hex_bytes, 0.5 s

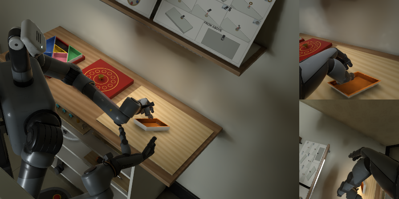R 74 993 835, 11 -13 99, 95 31 -7, 96, tips 17 -13 122, 29 106 123, 6 107 125, -18 107 121. L 162 1325 1263, 54 84 4, 10 -2 -100, 19, tips 16 -29 123, 25 -65 124, 6 -65 124, -13 -40 66. Base. Camera 1399, 8 69 71, 99 -12 0

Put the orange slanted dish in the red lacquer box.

8008008008008008000008008008008008008008008008008008008007BF8048598128087FACB3800800800800800800800800800800800800800800800
